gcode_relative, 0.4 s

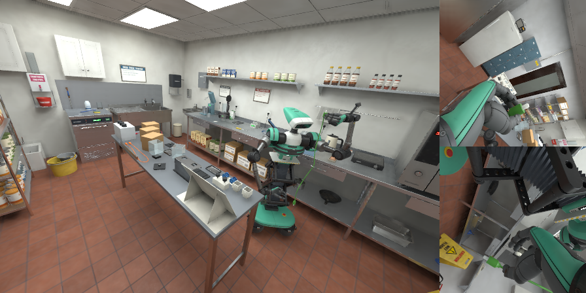R 342 -57 728, 49 87 -10, -87 49 2, 38, tips 15 21 124, 24 73 125, 6 73 126, -10 40 66, -21 39 60. L 413 20 1516, -31 -95 8, -90 32 31, 16, tips 15 -29 124, 23 -59 125, 6 -61 126, -11 -43 56, -22 -42 51. Base. Camera 1576 -694 1679, -92 -1 -38, -5 99 9

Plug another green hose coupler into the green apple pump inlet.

T1 G91 G1 X25.8 Y39.8 Z-10.1 A0.9 B1.0 C1.1 S37.8
T2 G91 G1 X0.0 Y0.0 Z0.0 A0.0 B0.0 C0.0 S0.8
